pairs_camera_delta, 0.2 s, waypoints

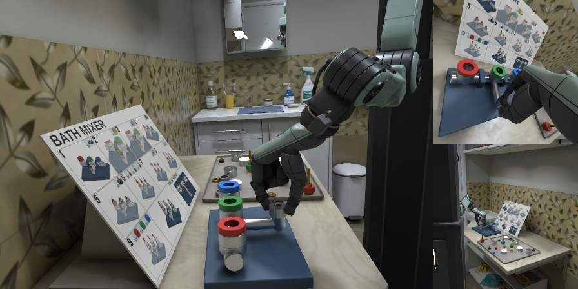R 116 114 577, 7 97 22, -76 -10 65, 13, tips 16 34 148, 20 80 150, 8 54 76, -14 51 68. Base. Camera 337, -7 -97 -23

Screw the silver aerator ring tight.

position x=+1 y=+0 z=+1 rotation rx=+1.7 ry=+19.5 rz=+4.0 grip=-13 thumb thumb_x=+2 thumb_y=+23 thumb_z=-7 index index_x=+4 index_y=-24 index_z=-8 middle middle_x=+0 middle_y=+0 middle_z=+0 ring ring_x=+0 ring_y=+0 ring_z=+0 | base forward=+0 left=+0 turn_left=+0.0
